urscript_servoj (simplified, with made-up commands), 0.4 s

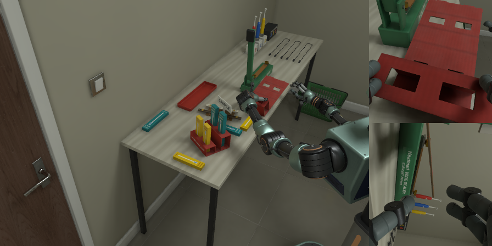R joints 34 15 56 -70 23 66, 806 -310 90, 96 26 7, -14 27 95, 36, tips 0 -27 146, 12 27 147, -12 26 147. L joints 56 -10 47 40 -59 40, 790 -18 111, 56 -68 -47, -76 -64 3, 116, tips 0 67 145, 12 -66 147, -12 -66 146. Torso joints 637. Base. Camera -489 971 1130, 73 -31 -61, -39 -92 0
right: servoj([0.5926, 0.2559, 0.9830, -1.2216, 0.4054, 1.1454])
right: rq_move(181)
right: set_thumb([0.000, -0.027, 0.146])
right: set_index([0.012, 0.027, 0.147])
right: set_middle([-0.012, 0.026, 0.147])
left: servoj([0.9689, -0.1704, 0.8118, 0.7028, -1.0233, 0.6904])
left: rq_move(21)
left: set_thumb([0.000, 0.067, 0.145])
left: set_index([0.012, -0.066, 0.147])
left: set_middle([-0.012, -0.066, 0.146])
set_torso([0.637])
set_base([0.000, 0.000, 0.0000])

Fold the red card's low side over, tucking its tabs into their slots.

right: servoj([0.7110, 0.2110, 0.8110, -1.1838, 0.4095, 1.0208])
right: rq_move(211)
right: set_thumb([0.000, -0.019, 0.146])
right: set_index([0.012, 0.019, 0.147])
right: set_middle([-0.012, 0.017, 0.147])
left: servoj([0.9833, -0.1663, 0.7571, 0.7197, -1.0196, 0.6848])
left: set_index([0.012, -0.065, 0.147])
left: set_middle([-0.012, -0.065, 0.147])
set_base([0.000, 0.000, -0.0002])
